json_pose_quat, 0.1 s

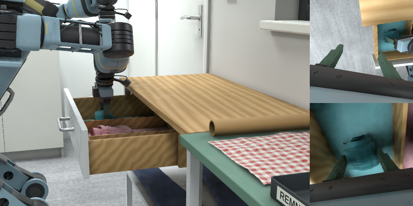R 401 182 670, 0 18 -98, 1 -98 -18, 71. L 452 368 905, 0 0 -100, -35 -94 0, 84. Base. Camera 166 -1429 1085, 25 94 -22, 97 -26 0
{"right": {"position": [0.401, 0.182, 0.670], "rotation": [0.089, -0.996, -0.006, 0.000], "gripper": 0.071}, "left": {"position": [0.452, 0.368, 0.905], "rotation": [0.001, 0.984, -0.178, 0.002], "gripper": 0.084}, "base": [0.000, 0.000, 0.000]}

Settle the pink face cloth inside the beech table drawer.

{"right": {"position": [0.399, 0.176, 0.704], "rotation": [0.088, -0.996, -0.006, 0.001]}, "left": {"position": [0.452, 0.368, 0.906]}}
